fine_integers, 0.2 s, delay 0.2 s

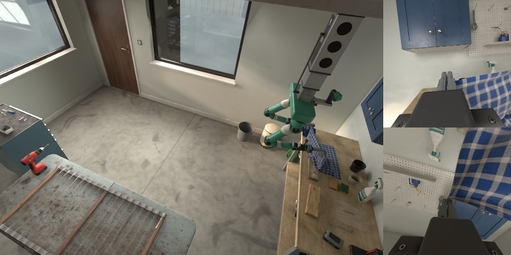R 313 -217 1182, 97 -5 23, 9 98 -17, 2. L 269 162 1157, 96 -13 23, -14 -99 0, 2. Base. Camera -524 -1704 2569, -21 68 -70, 95 32 3
31281,-21672,118206,-835,13404,-1982,174,26950,16210,115678,18813,-1269,23709,234,0,0,0

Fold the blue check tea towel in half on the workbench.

36701,-21791,112820,-1229,15908,-1942,1,32456,16076,110751,21894,-1256,21348,500,28,3,-1
